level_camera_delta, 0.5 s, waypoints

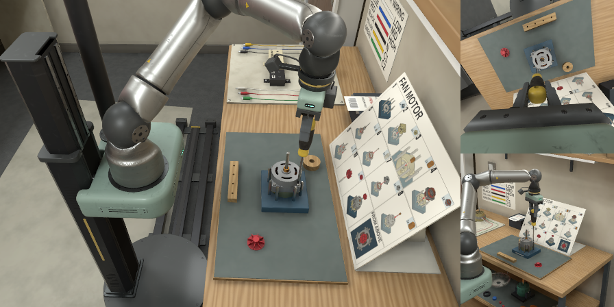R 156 540 632, -2 100 1, 27 0 96, 31. Base. Camera 802, -1 69 72, 100 2 0

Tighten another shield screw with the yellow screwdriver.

R501500498500374500491 B500500500
